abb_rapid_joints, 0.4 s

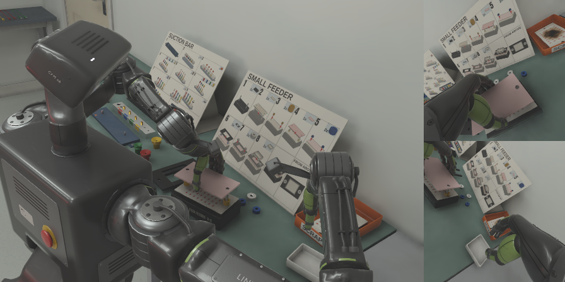R joints 94 91 -76 126 94 -68 12, 381 -328 966, 1 1 -100, 90 43 1, 31, tips 15 24 124, 24 70 125, 7 70 125, -10 40 66, -22 39 59. L joints 100 15 -94 123 61 -97 113, 390 -21 908, 3 -4 -100, -100 -8 -3, 80, tips 15 -1 125, 21 -95 125, 4 -95 126, -12 -96 122, -27 -91 108. Torso joints 319. Base. Camera -315 -624 1563, 66 56 -50, 67 -74 5
T_ROB_R: MoveAbsJ [94.5,91.3,-75.9,126.4,93.8,-68.1,11.8], vmax, fine, tool0;
T_ROB_R: g_MoveTo 31.2;
T_ROB_R: Set_thumb [15.2,23.8,124.5];
T_ROB_R: Set_index [23.7,69.8,125.2];
T_ROB_R: Set_middle [6.6,70.2,125.2];
T_ROB_R: Set_ring [-9.9,40.3,66.2];
T_ROB_R: Set_little [-21.6,39.1,59.2];
T_ROB_L: MoveAbsJ [99.8,14.6,-93.6,123.0,60.9,-96.7,112.7], vmax, fine, tool0;
T_ROB_L: g_MoveTo 79.6;
T_ROB_L: Set_thumb [15.0,-0.7,124.5];
T_ROB_L: Set_index [20.9,-95.1,125.2];
T_ROB_L: Set_middle [4.1,-95.5,125.6];
T_ROB_L: Set_ring [-12.3,-95.8,121.6];
T_ROB_L: Set_little [-27.1,-90.9,108.5];
Set_torso [318.9];
Set_base [0.0,0.0,0.0];

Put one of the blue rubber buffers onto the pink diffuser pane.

T_ROB_R: g_MoveTo 31.6;
T_ROB_R: Set_thumb [15.2,23.9,124.5];
T_ROB_R: Set_index [23.7,69.7,125.2];
T_ROB_R: Set_middle [6.6,70.6,125.2];
T_ROB_R: Set_ring [-9.9,40.1,65.9];
T_ROB_R: Set_little [-21.4,39.1,59.2];
T_ROB_L: MoveAbsJ [99.2,14.7,-94.2,123.1,60.0,-96.4,113.0], vmax, fine, tool0;
T_ROB_L: g_MoveTo 64.5;
T_ROB_L: Set_thumb [14.8,-12.9,125.0];
T_ROB_L: Set_index [20.7,-88.0,126.0];
T_ROB_L: Set_middle [4.2,-91.4,125.8];
T_ROB_L: Set_ring [-12.3,-94.0,121.9];
T_ROB_L: Set_little [-27.1,-90.8,108.5];
Set_base [0.1,0.2,0.0];
